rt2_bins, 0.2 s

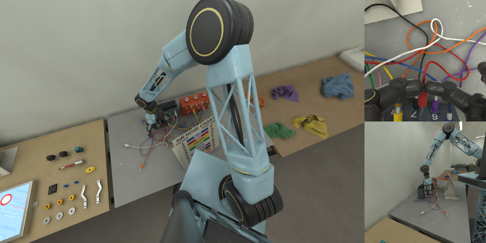R 271 509 88, -8 -21 -97, -69 71 -10, 0, tips 0 -15 158, 30 95 176, 0 9 159, -30 99 175. Camera -1 229 866, 42 19 -89, 40 -92 0

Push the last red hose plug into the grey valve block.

0 130 132 128 127 128 129 255 128 128 128 128 128 128 128 128 128 128 128 128
